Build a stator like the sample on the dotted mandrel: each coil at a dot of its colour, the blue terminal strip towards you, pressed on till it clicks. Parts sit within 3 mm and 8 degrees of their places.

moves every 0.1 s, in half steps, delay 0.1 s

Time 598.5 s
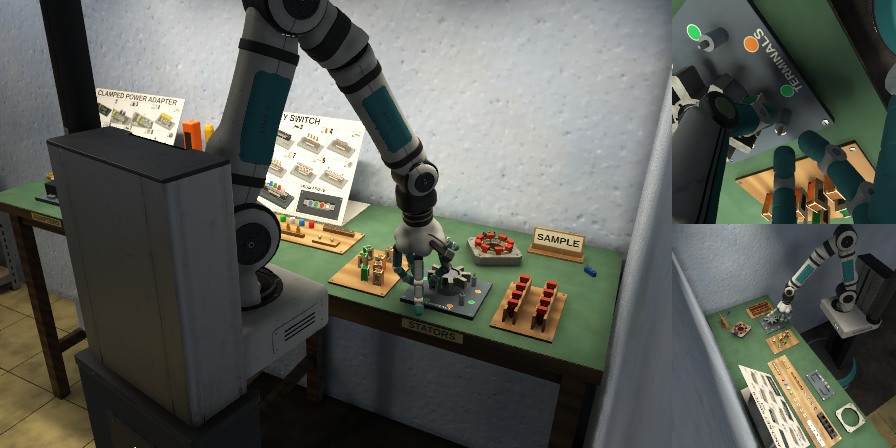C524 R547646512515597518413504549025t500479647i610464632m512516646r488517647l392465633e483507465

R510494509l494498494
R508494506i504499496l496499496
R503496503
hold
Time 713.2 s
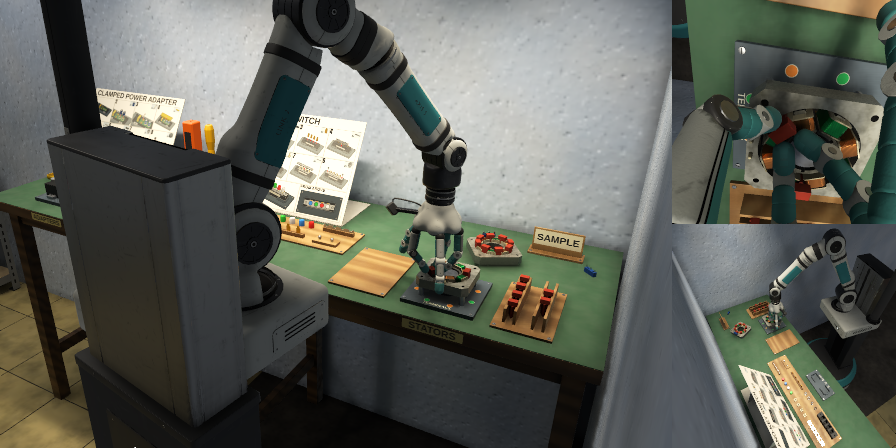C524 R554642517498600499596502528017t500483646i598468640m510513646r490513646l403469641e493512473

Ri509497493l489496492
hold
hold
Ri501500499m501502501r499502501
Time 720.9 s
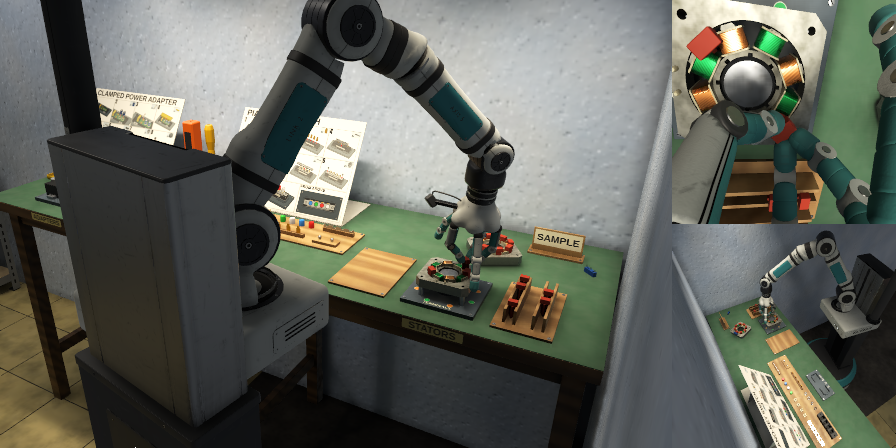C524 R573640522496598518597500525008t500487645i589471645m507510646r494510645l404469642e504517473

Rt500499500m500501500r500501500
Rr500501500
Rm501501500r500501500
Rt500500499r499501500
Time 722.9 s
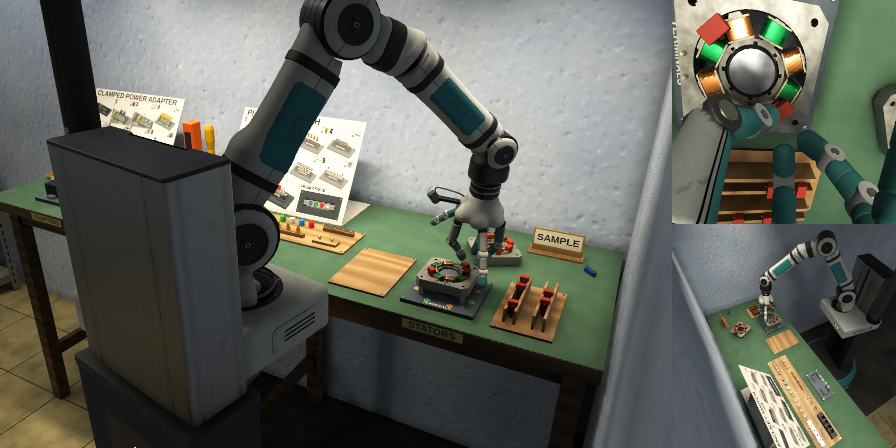C524 R575636521496599517595499530022t500481647i613463629m511515647r489515646l387464629e503516472

R581516435490444495500
R586516432488440491500
R588514431490438489500
R582514433490440489500
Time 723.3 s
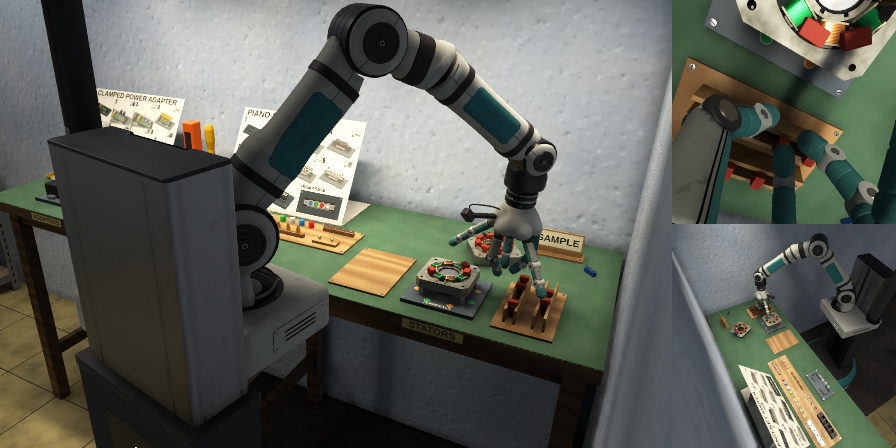C524 R592639508495600507576499565022t500481647i613463629m511515647r489515646l387464629e514523471

R566512445492452490500
R546508463495466493500
R523502481496482495500
hold
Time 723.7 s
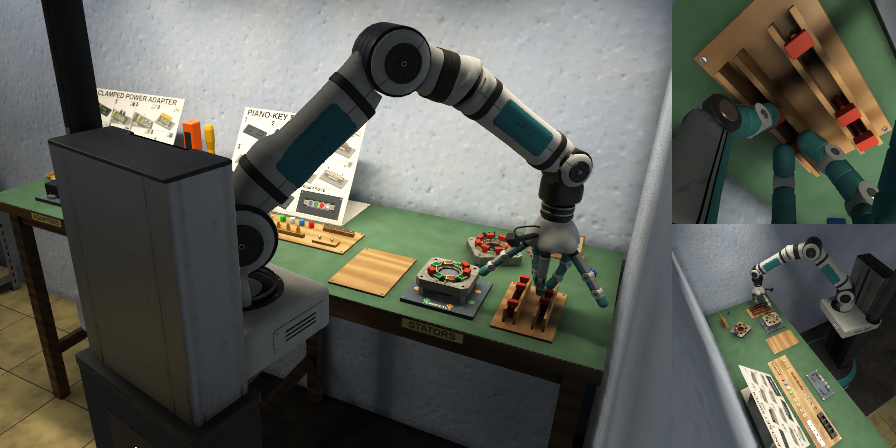C524 R607642496499600501546500589022t500481647i613463629m511516647r489515646l387464629e523529469

hold
hold
hold
hold
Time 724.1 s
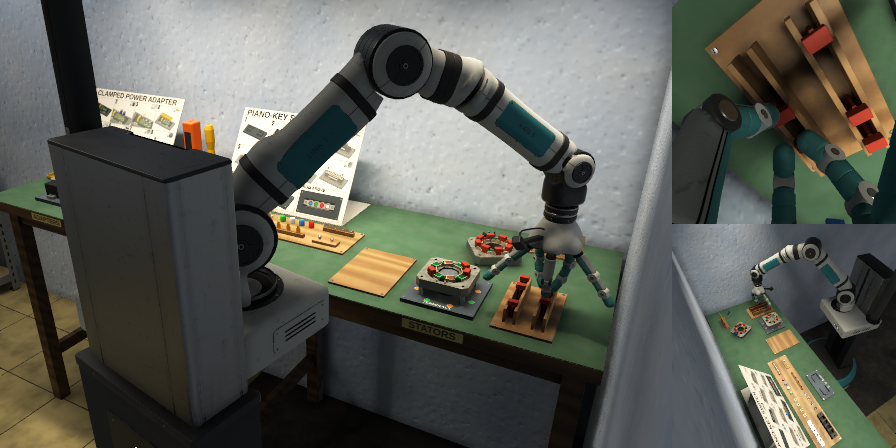C524 R607642496500600500545500589022t500481647i613463629m511516647r489515646l387464629e522529469

hold
R498496501
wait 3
R497512499502504499500
R499526496500506500500
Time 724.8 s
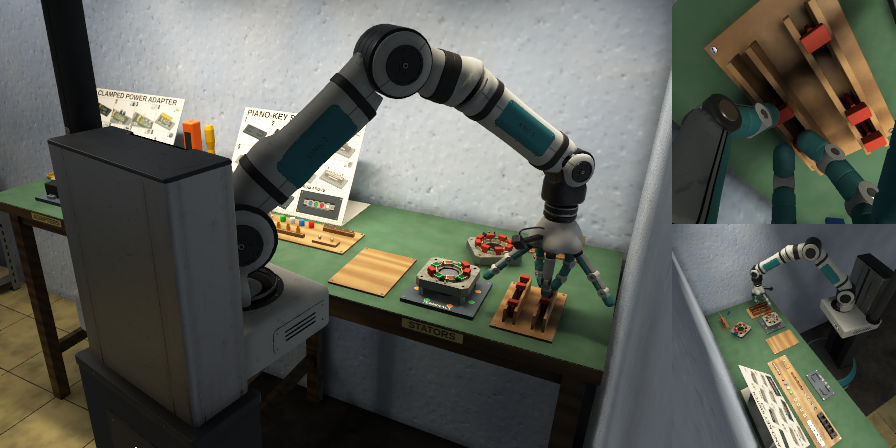C524 R607642496500600500545500589022t500481647i613463629m511516647r489515646l387464629e522529470

R499528496
R499522498
R497512499
R497502499502500499500
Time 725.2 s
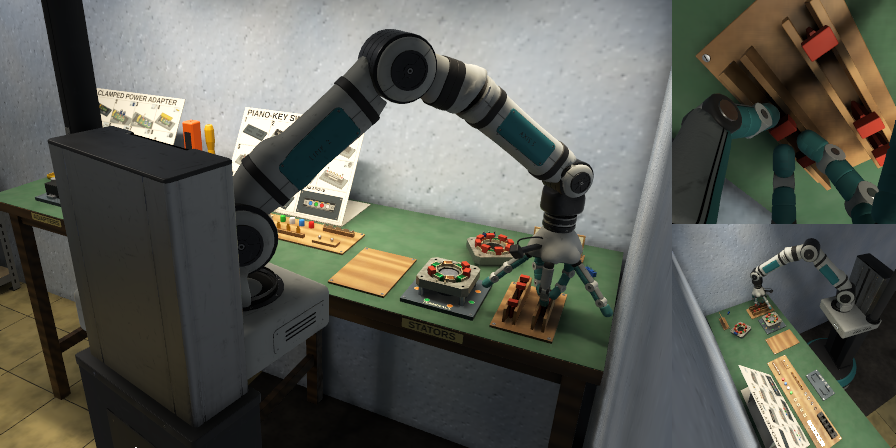C524 R608647495500600500548500588022t500481647i613463629m511516647r489515646l387464629e524531470

Rt500502500m500499500r501499500
Rt500505500m498496500r503497500
Rt500505500
Rt500505500m498496500r503497500
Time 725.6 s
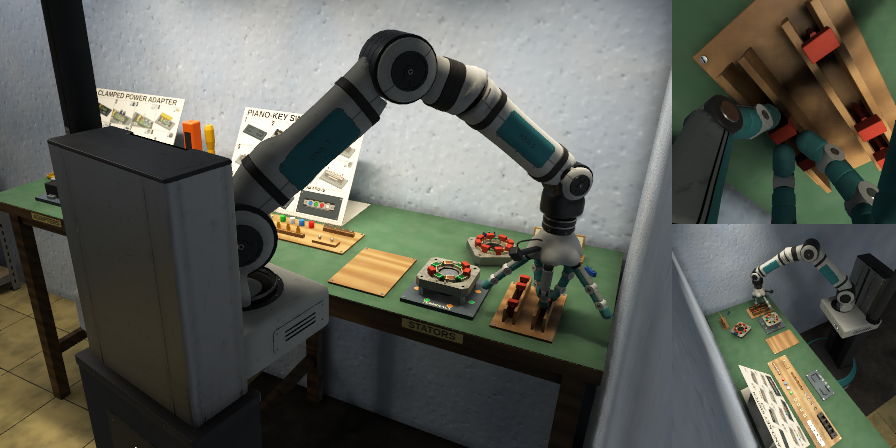C524 R607648495500600501548499588019t500482647i613463629m510514646r489514646l387464629e524531470

Rt500505500m497496500r503496500
Rt500501500m497496500
Rt500502499m499499500r500499500
Rt500510494i497501502m496494495r504494495l503501503
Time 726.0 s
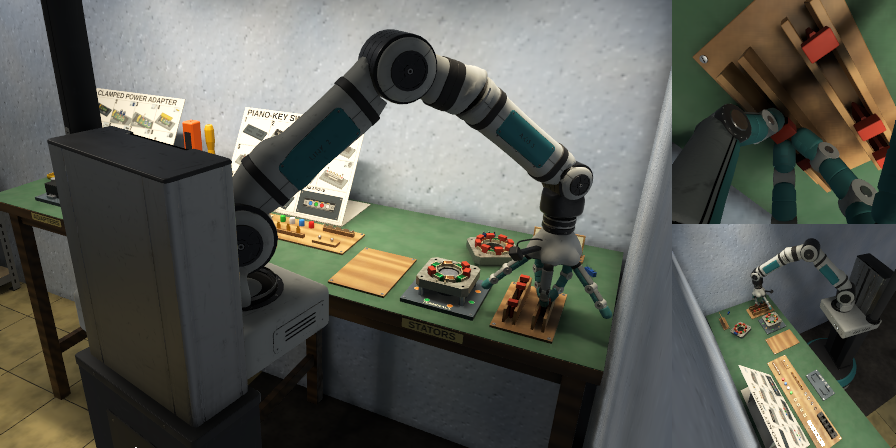C524 R607648495500600501548499588012t500486648i613463629m508511647r492512647l387464629e524531470

Rt500517490i494502505m493490492r507490492l506502505
Rt500519488i494502505m491487490r509488491
Rt500520487i494502505m491486490r509487490l506502505
Rt500520487i494502505r509486490l506502505
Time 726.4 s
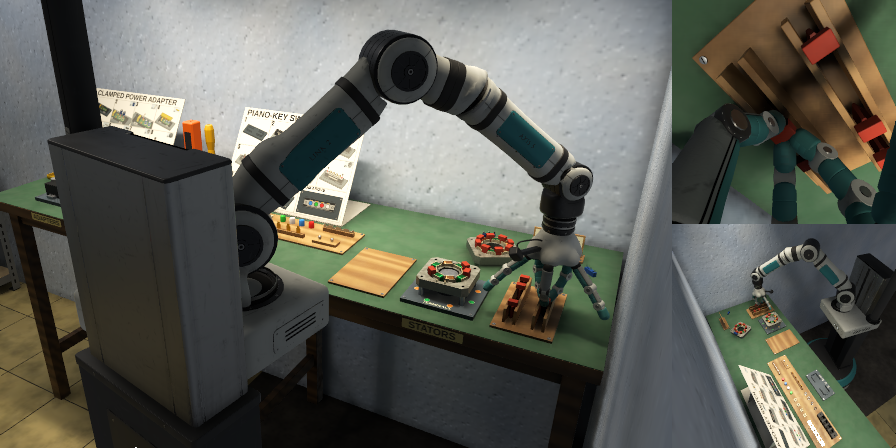C524 R607648495500600501548499588009t500488646i608465633m507510646r493511646l392465633e524531470

Rt500520487i494502505m491485490l506502505
R498494501i494502504m491485489l506502504
R498474501i494502504l506502504
R496452499500504500500i493502504l507502504
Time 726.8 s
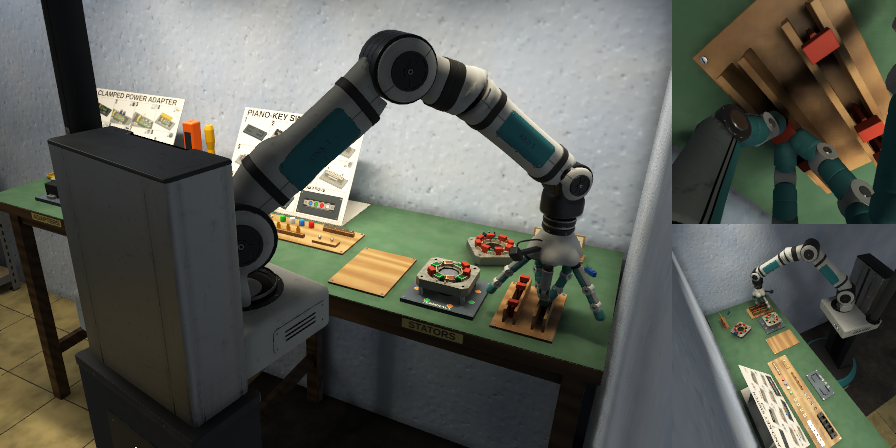C524 R607648495500600501548499588008t500488646i602467638m507510646r493511645l398467638e524531470

R486438503500522500500i493502504r508485490l507502504
R471440508500544500500i493502504l507502504
R454456514499568503500i494502503l506502503
R445474519499586503500
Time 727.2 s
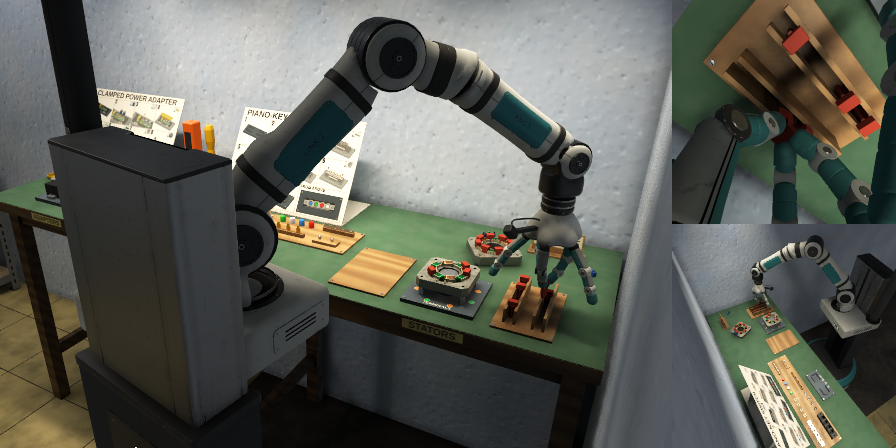C524 R605637496500600501562499579008t500488646i594469643m507510646r493511645l406470643e518526469

R441484521501596502500i497501501m492485489l504501502
R439486519500598500500
R437488520501598502500
R437488520501598502500
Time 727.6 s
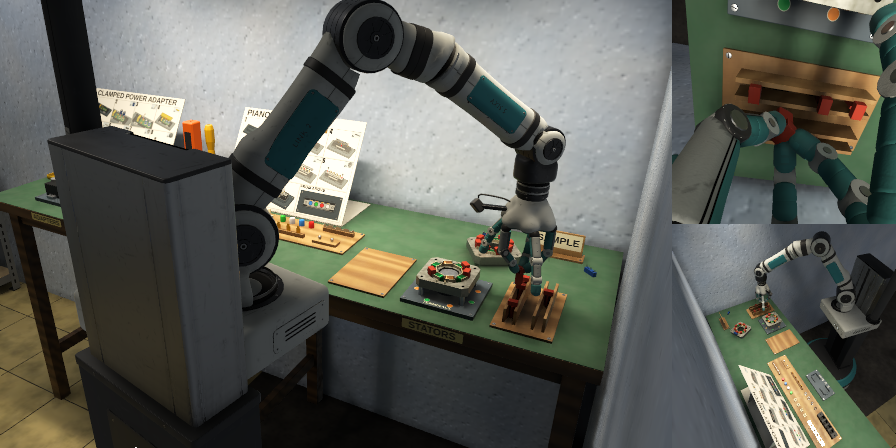C524 R592632501500600500597500522008t500488646i589471645m507510645r493510645l410471645e510519469

R439488519501598502500
R439488519501598502500
R439488519501598502500
R441490519501596502500
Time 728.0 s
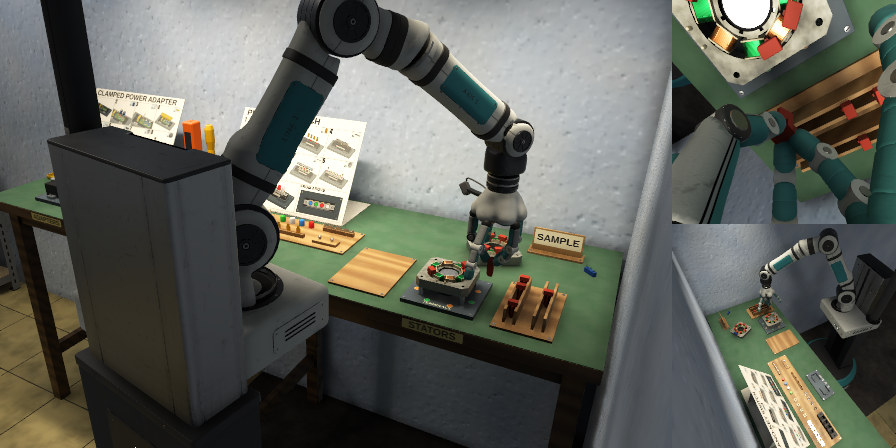C524 R579630505499600501587501452008t500488646i589471645m507510645r493510645l411471645e501514469

R445496517500590500500
R452504515500578500500t500520486m493484490r507485490
R467516509501554502500
R482524504501528502500
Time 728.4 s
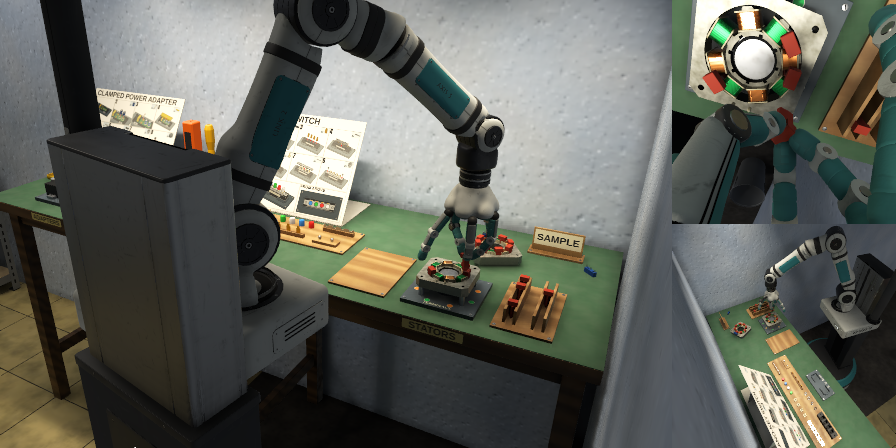C524 R567630510500600501535501406008t500488646i589471645m507510645r493510645l411471645e493510468

R494520500501510502500
R497506499502504499500
R499498498
hold
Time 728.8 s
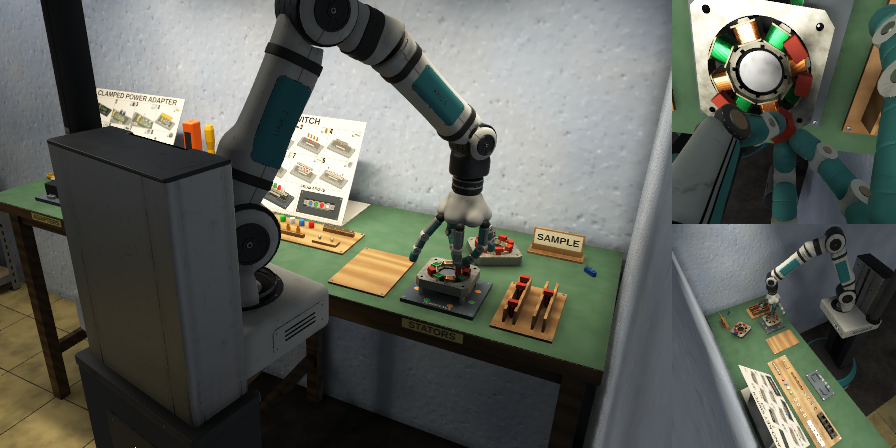C524 R565634510499600502527502404008t500488646i589471645m507510646r493510645l411471645e494511469

hold
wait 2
R501498496
hold
hold
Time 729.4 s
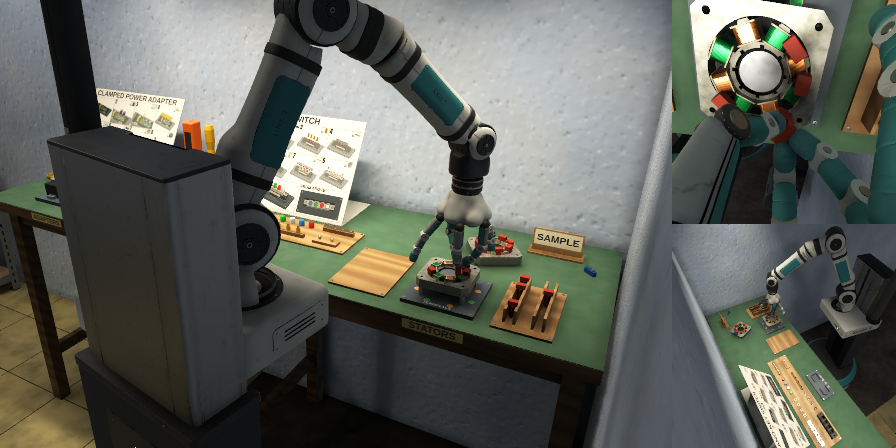C524 R565633510500600502527502404008t500488646i589471645m507510646r493510645l411471645e494511469

hold
R499508498500502500500
R500518500499504498500
R500526500
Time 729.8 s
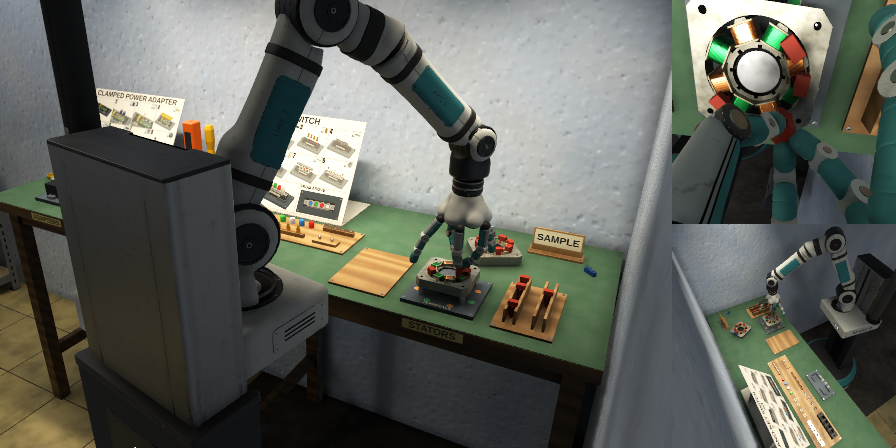C524 R566635510500600502525501403008t500488646i589471645m507510646r493510645l411471645e495511469

R499528498
R499528496m494483489r506485490
R499524496t500515490m495488492r505488493
R499514496t500505497m498496498r502496498
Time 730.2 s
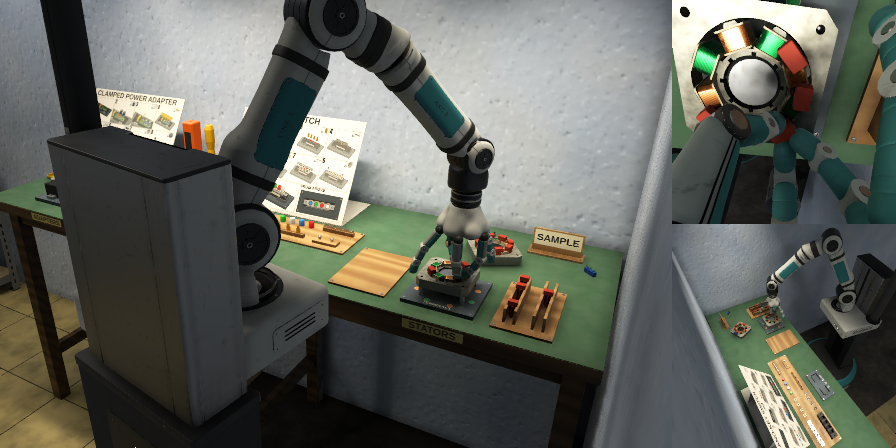C524 R566641510500600501525501403008t500488646i589471645m507510646r493510645l411471645e497513471

Rt500500499m500501500r500501500
Rt500499500
Rm500501500r499501500
Rt500500499m501500500
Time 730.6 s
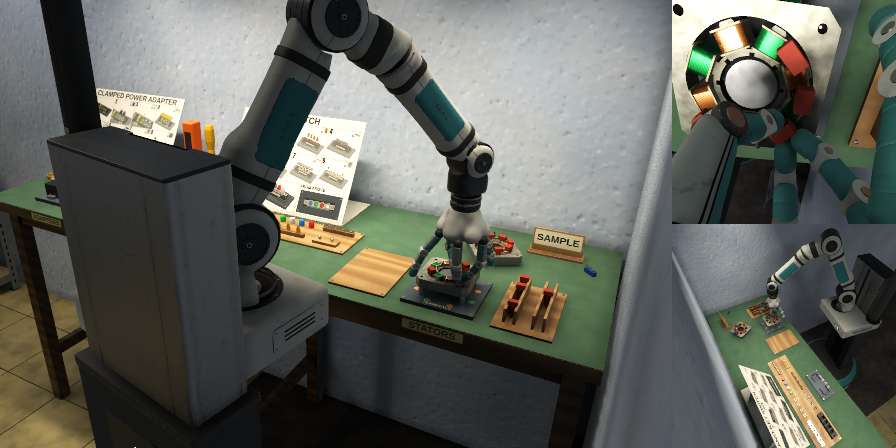C524 R566642510500600501525501403012t500486647i589471645m508512646r493512646l411471645e498513471

Rt500498500m502502500r498502500
Rt500497499m502503499r498502499
hold
Rt500498500i509497495m501501500r499501500l491497495
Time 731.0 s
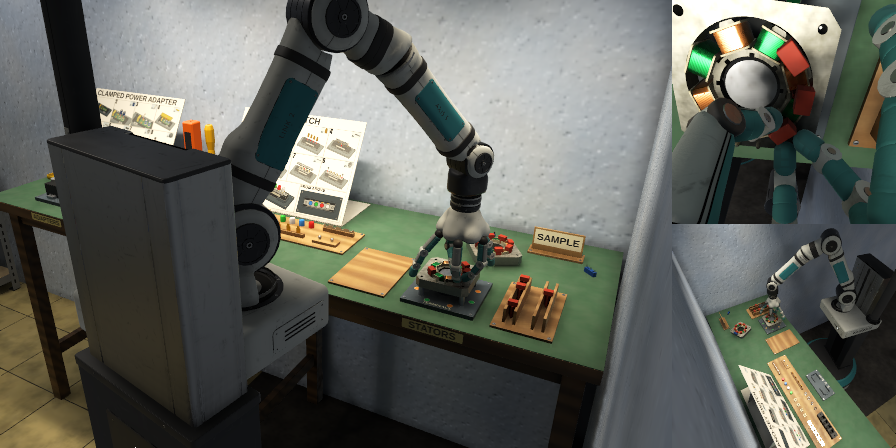C524 R566642510500600501525501403016t500484646i589471645m509513645r491513645l411471645e498513471

Ri513496492m501501501r499501501l487496492
Rt500499501i517495490l487496492
Ri514495490m501500501r499500501l487496491
Ri509497494r499500501l490497492
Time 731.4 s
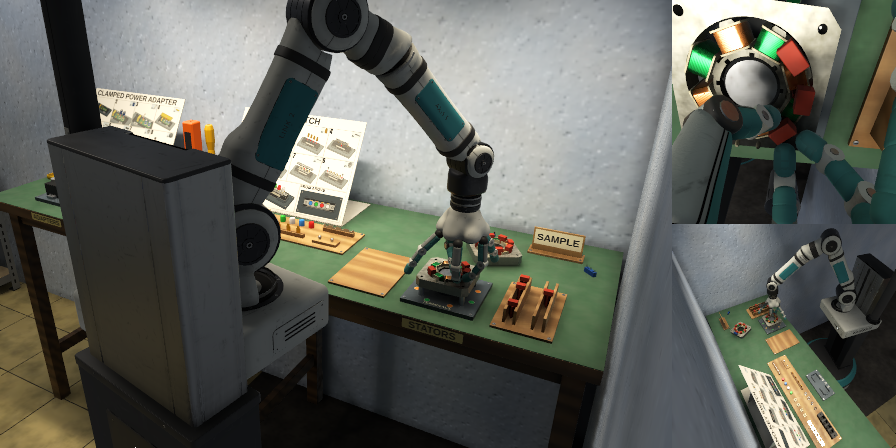C524 R566642510500600501525501403020t500482646i603467637m510515646r490515646l400467639e498513471

Ri507498494l491497493
R500496500l494498495
R500480500i503499497
R499466498t500499500i502499498m500501500l497499498
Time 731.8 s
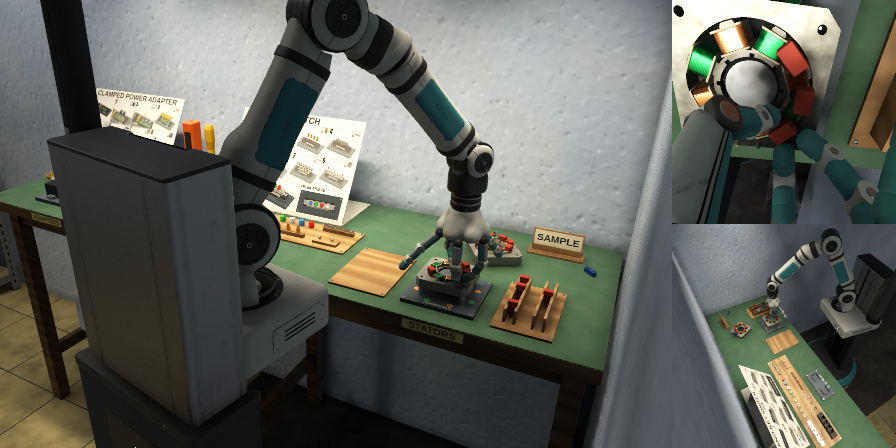C524 R566642510500600501525501403020t500482647i611464631m511515647r489515647l390464631e498513471

R501466497500502500500
R509476497501506502500
R534490499499520504500
R559504498498536507500
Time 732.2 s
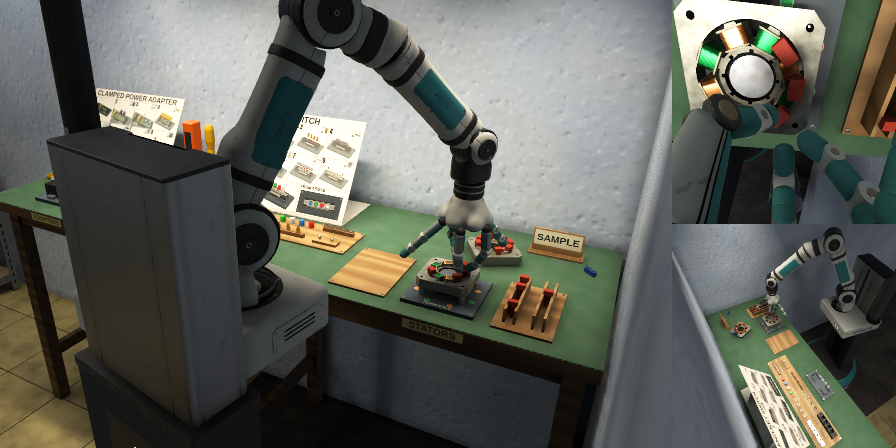C524 R567636510500600502521502402021t500481647i612463629m511515647r489515647l387463629e495512470

R580514498499550509500
R592518497500558511500
R596520496500560511500
R592518495501558508500
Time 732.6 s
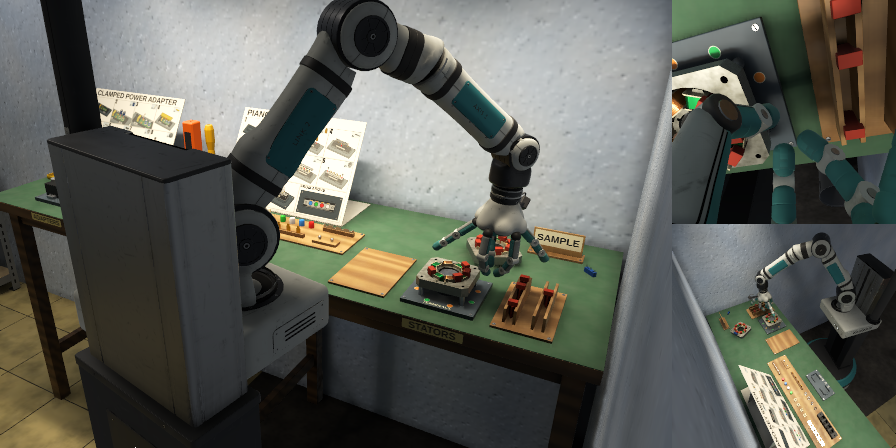C524 R588639510492600502477500403022t500481647i612463629m511516647r489515647l387463629e514523474

R571514496502546506500
R548508498501532504500
R523502498501516502500
R506500498
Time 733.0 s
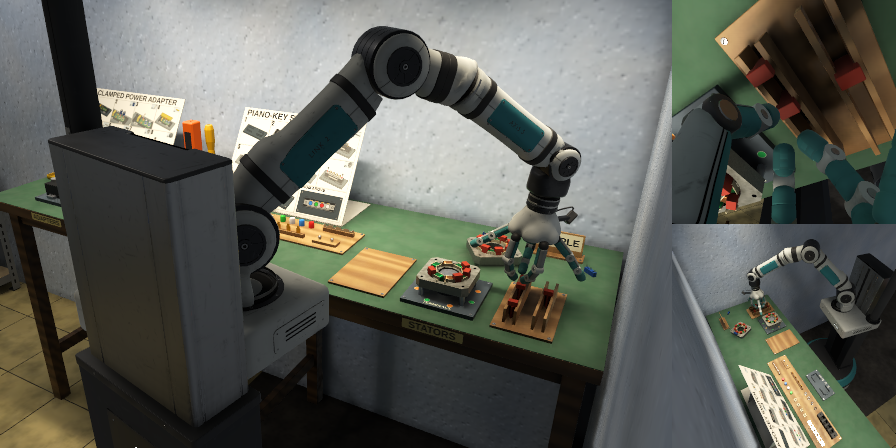C524 R599642509489599505454499411022t500481647i612463629m511516647r489515647l387463629e522530474

hold
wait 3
R498498501
R498496501
hold
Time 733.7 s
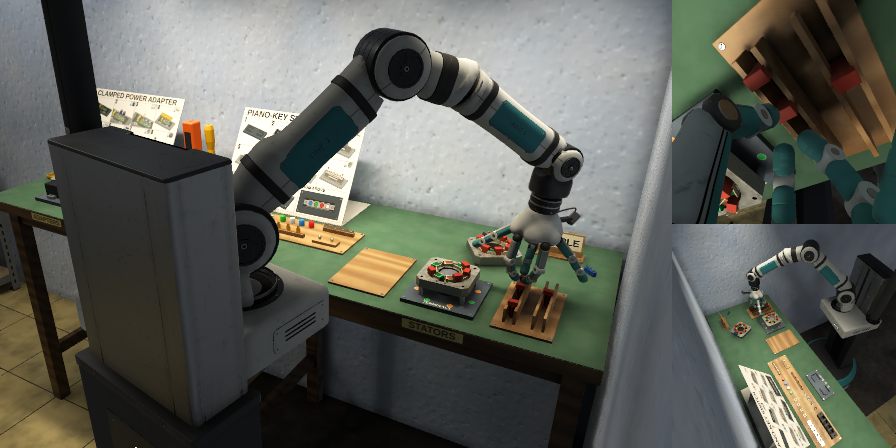C524 R599642509489599505454499411022t500481647i612463629m511516647r489515647l387463629e522531474

R497498499
hold
hold
R498512501502502499500
R498528501
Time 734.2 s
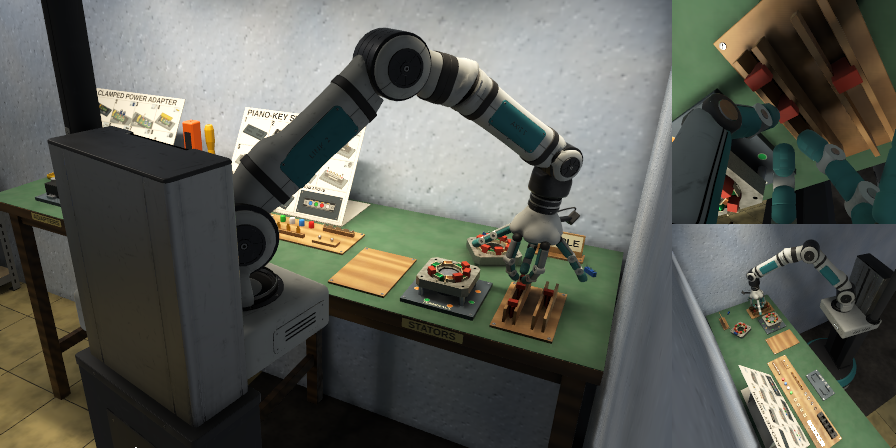C524 R599642510489599505453500411022t500481647i612463629m511516647r489515647l387463629e522531474

R499530498499502498500
R499522498
R497512499
hold
